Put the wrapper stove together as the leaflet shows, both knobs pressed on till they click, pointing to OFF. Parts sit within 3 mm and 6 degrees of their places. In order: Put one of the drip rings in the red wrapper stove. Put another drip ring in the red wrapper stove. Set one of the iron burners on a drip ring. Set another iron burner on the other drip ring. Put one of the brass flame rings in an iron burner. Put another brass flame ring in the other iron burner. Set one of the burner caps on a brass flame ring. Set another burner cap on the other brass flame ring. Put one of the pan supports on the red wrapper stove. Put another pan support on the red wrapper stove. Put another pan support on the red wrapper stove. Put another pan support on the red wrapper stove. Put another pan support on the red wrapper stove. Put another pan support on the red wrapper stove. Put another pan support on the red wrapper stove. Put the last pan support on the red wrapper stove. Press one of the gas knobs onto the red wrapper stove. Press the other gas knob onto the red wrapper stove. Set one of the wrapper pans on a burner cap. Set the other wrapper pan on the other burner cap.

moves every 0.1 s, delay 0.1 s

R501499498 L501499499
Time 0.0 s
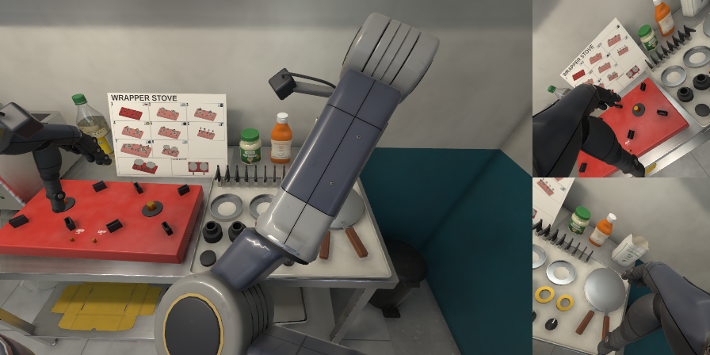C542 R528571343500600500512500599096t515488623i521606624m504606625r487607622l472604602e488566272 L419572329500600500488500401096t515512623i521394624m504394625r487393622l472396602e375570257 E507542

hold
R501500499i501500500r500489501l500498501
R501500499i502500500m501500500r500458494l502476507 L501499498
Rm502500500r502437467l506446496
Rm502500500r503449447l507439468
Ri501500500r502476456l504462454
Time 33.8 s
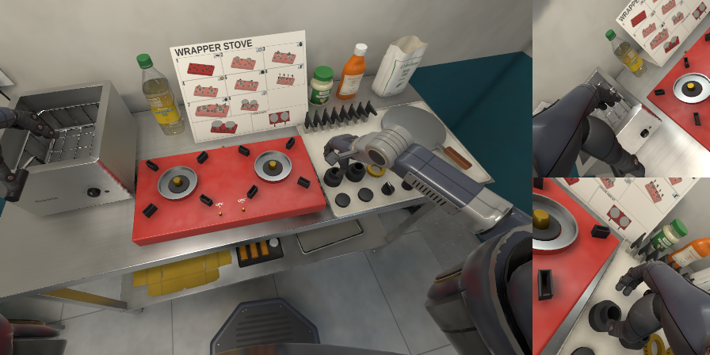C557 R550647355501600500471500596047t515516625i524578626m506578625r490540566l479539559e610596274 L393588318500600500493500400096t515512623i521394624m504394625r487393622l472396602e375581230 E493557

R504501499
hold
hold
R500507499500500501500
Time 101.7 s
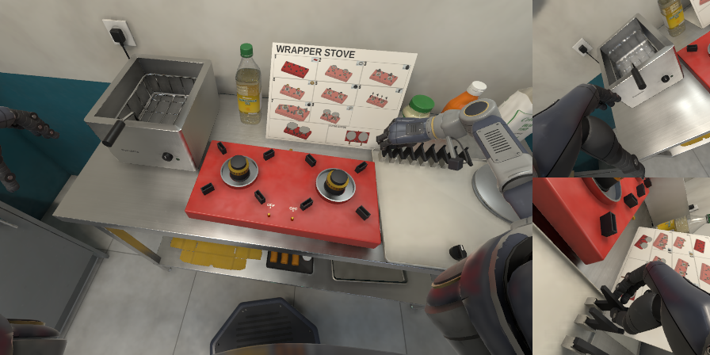C557 R595648375505591540401500513010t516536623i524560625m506561624r490540565l479540558e611590280 L393588318500600500493500400096t515512623i521394624m504394625r487393622l472396602e375581230 E493557

Ri500498501m500497501
Rt500502501i500495500m500496500
Rt500505500i500493500m500495500
Rt500505500i500494500m500495500
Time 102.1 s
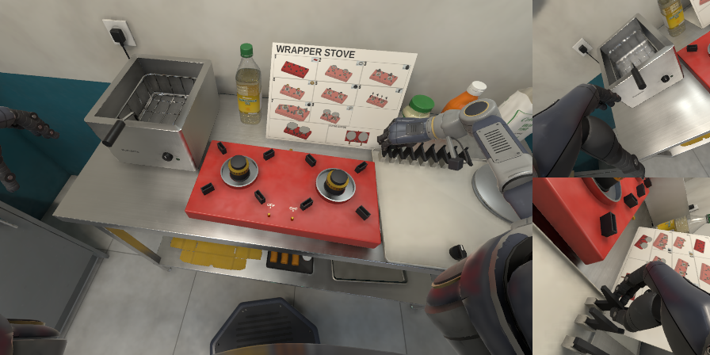C557 R595648375505591540401500513008t515535625i524558626m506559625r490540566l479539560e611590280 L393588318500600500493500400096t515512623i521394624m504394625r487393622l472396602e375581230 E493557

Rt500505500i500494500m500495500
Rt500502499i499496499m500499500
Rt500507498i499495498m500498499r500500499l500501499
Rt501512495i498493497m500497497r500500497l501500497
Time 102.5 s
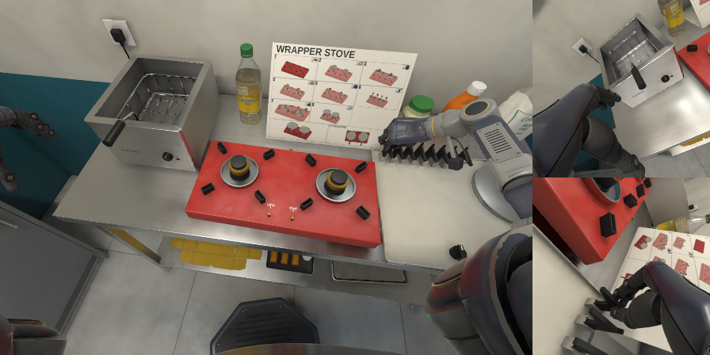C557 R595648376505591540401500513003t515536625i524554627m506555626r490540566l479539560e611590280 L393588318500600500493500400096t515512623i521394624m504394625r487393622l472396602e375581230 E493557

Rt501514495m499495497
Ri498492497r500500497l501500497
Rr500500497l501500497
R500498499r500500497
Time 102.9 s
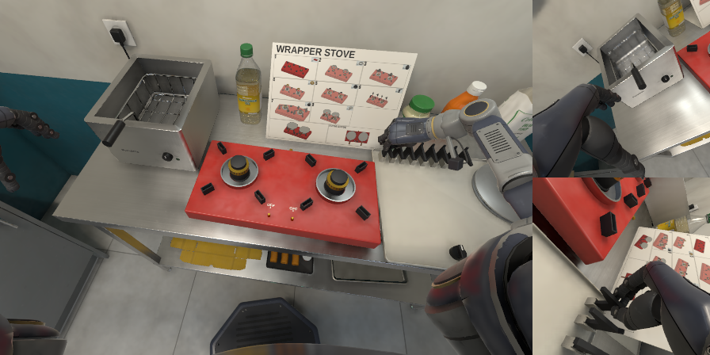C557 R595648375505591540401500513001t515538624i524554626m506555625r490540563l479539557e611590280 L393588318500600500493500400096t515512623i521394624m504394625r487393622l472396602e375581230 E493557

R500490499r500500497l500500498
R500481499r500500497l500500498
R500479498e506489500
R500481498r500501497l500501498e506488501
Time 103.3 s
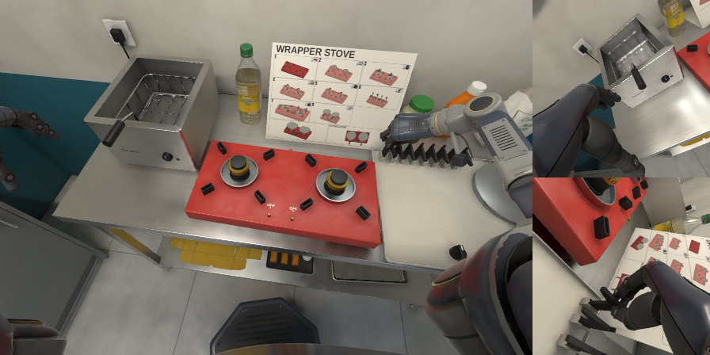C557 R595643375505591540401500513001t515538624i524554626m506555625r490540559l479539554e612588279 L393588318500600500493500400096t515512623i521394624m504394625r487393622l472396602e375581230 E493557

R500488499500499500500
hold
hold
Rr499501499l500501499
